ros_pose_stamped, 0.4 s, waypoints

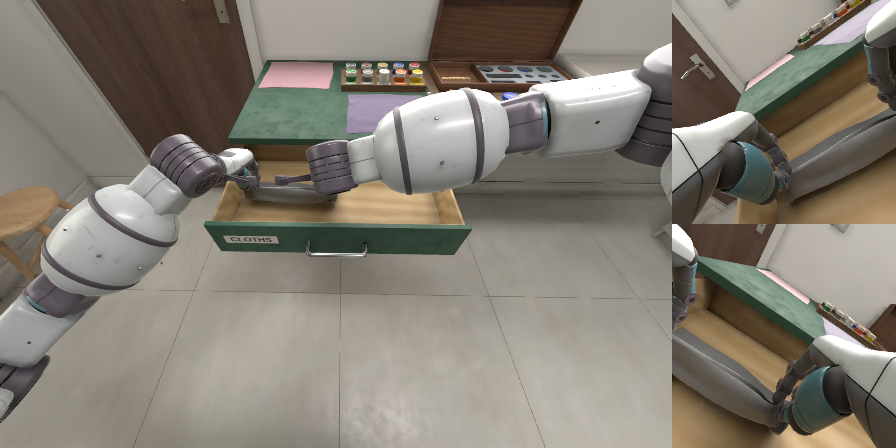R 751 33 743, 18 0 -98, 98 -1 18, 0, tips 22 56 151, 33 70 154, 6 69 153. L 744 242 746, 17 0 -98, -98 1 -17, 0, tips 23 -65 149, 30 -80 153, 5 -74 152. Base. Camera 253 1 1223, 62 1 -79, 2 -100 0
right_pose: {position: {x: 0.7506, y: 0.0333, z: 0.7426}, orientation: {x: 0.706, y: 0.702, z: 0.064, w: 0.063}}
right_gripper: {position: 0.0000}
right_thumb: {thumb_x: 0.0221, thumb_y: 0.0562, thumb_z: 0.1514}
right_index: {index_x: 0.0331, index_y: 0.0699, index_z: 0.1538}
right_middle: {middle_x: 0.0058, middle_y: 0.0692, middle_z: 0.1528}
left_pose: {position: {x: 0.7443, y: 0.2419, z: 0.7457}, orientation: {x: -0.703, y: 0.706, z: -0.061, w: 0.063}}
left_gripper: {position: 0.0000}
left_thumb: {thumb_x: 0.0230, thumb_y: -0.0650, thumb_z: 0.1492}
left_index: {index_x: 0.0304, index_y: -0.0805, index_z: 0.1535}
left_middle: {middle_x: 0.0054, middle_y: -0.0736, middle_z: 0.1525}
base: {forward: 0.0000, left: 0.0000, turn_left: 0.000}

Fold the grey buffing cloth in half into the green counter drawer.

right_pose: {position: {x: 0.7189, y: 0.0340, z: 0.7184}, orientation: {x: 0.708, y: 0.704, z: 0.038, w: 0.043}}
right_thumb: {thumb_x: 0.0265, thumb_y: 0.0867, thumb_z: 0.1352}
right_index: {index_x: 0.0290, index_y: 0.0495, index_z: 0.1446}
right_middle: {middle_x: 0.0064, middle_y: 0.0607, middle_z: 0.1489}
left_pose: {position: {x: 0.7122, y: 0.2423, z: 0.7222}, orientation: {x: -0.704, y: 0.708, z: -0.037, w: 0.040}}
left_thumb: {thumb_x: 0.0259, thumb_y: -0.0897, thumb_z: 0.1351}
left_index: {index_x: 0.0296, index_y: -0.0617, index_z: 0.1473}
left_middle: {middle_x: 0.0064, middle_y: -0.0667, middle_z: 0.1492}
base: {forward: 0.0001, left: 0.0000, turn_left: 0.000}
